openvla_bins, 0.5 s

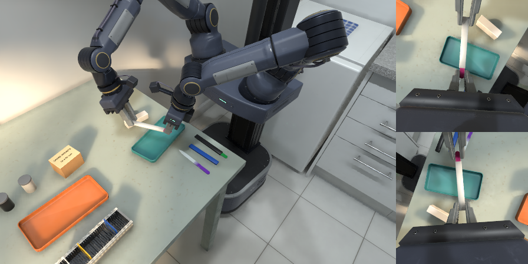R -218 -40 890, 30 71 64, -25 70 -67, 15. L -93 -11 874, -36 57 74, 26 -70 67, 11. Camera 1516, 5 -68 -73

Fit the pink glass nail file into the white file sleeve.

128 128 128 128 128 128 0 126 127 128 128 129 128 65
